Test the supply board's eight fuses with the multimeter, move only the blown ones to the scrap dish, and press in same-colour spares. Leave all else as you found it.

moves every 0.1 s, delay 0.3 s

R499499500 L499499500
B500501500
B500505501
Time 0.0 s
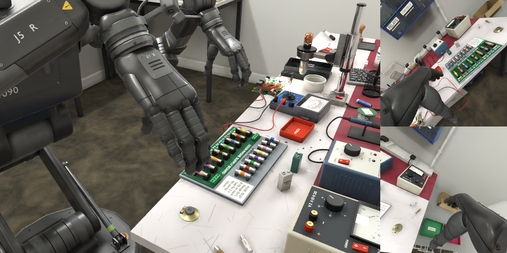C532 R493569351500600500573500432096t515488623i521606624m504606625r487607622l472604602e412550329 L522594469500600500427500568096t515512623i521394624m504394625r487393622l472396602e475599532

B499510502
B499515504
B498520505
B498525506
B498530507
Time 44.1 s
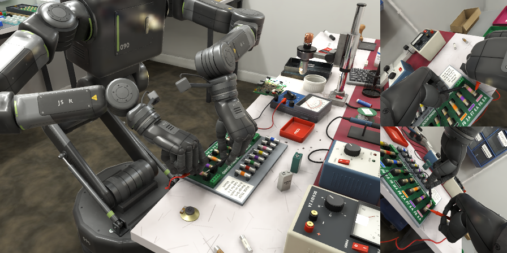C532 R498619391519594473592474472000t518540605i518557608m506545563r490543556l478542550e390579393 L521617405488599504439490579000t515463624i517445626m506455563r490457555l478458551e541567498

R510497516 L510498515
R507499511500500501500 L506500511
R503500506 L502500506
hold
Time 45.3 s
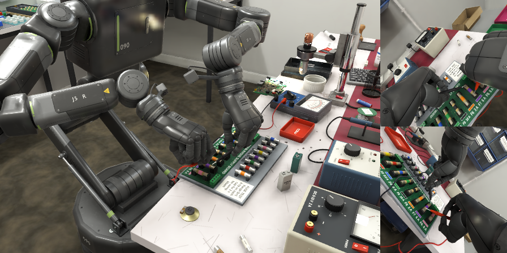C532 R502618397518595473592474472000t518540605i518557608m506545563r490543556l478542550e396582392 L525616411488599504440490579000t515463624i517445626m506455563r490457555l478458551e546567503

R500503501 L501502501
R500503500 L500503501
R500502500 L500502501
R500501501 L500501501
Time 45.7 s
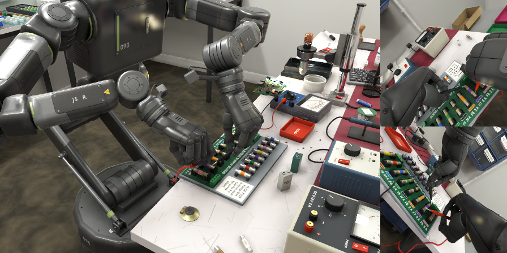C532 R502619397518595473592474472000t518540605i518557608m506545563r490543556l478542550e396582392 L525616411488599504440490579000t515463624i517445626m506455563r490457555l478458551e546567503

hold
hold
hold
R500499501
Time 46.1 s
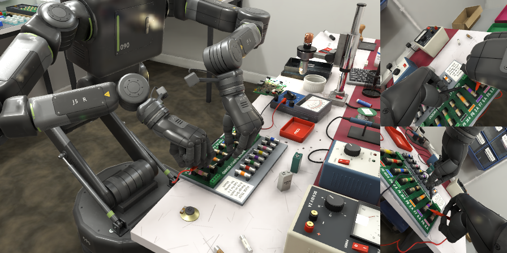C532 R502620397518595473592474472000t518540605i518557608m506545563r490543556l478542550e396583392 L525617411488599504440490579000t515463624i517445626m506455563r490457555l478458551e545568503

Lt502491497i500507497
hold
hold
hold
hold
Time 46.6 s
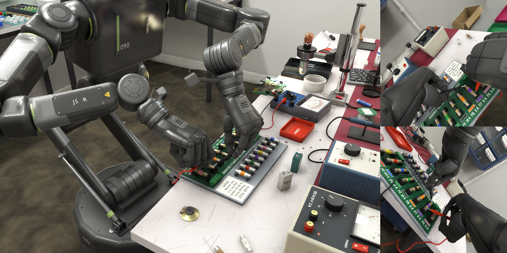C532 R502620397518595473592474472000t518540605i518557608m506545563r490543556l478542550e396583392 L525617411488599504440490579000t515463624i516445625m506455563r490457555l478458551e545568503

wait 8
R500496501 L500497501
R500494501 L500495501
R500493501 L500493501
R499495502 L499494501
